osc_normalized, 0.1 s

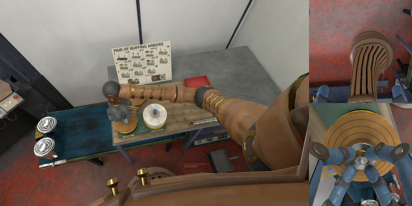R 509 49 165, 0 0 -100, -23 97 0, 28, tips 0 -25 178, 24 0 178, 0 23 178, -23 0 178. L -32 668 359, 0 0 -100, 82 58 0, 195, tips 0 110 179, 110 0 179, 0 -110 179, -110 0 179. Base. Head -17 60. Camera 99 -15 988, 47 -15 -87, -29 -96 0

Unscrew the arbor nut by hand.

[0.000, -0.001, -0.005, 0.000, 0.000, 0.000, 0.68, 0.000, 0.000, 0.000, 0.000, 0.000, 0.000, 0.000, 0.000, 0.000, 0.000, 0.000, 0.000, 0.000, 0.000, 0.000, 0.000, 0.000, 0.000, -1.00, 0.000, 0.000, 0.000, 0.000, 0.000, 0.000, 0.000, 0.000, 0.000, 0.000, 0.000, 0.000, 0.000, 0.000, 0.000, 0.000, 0.000]
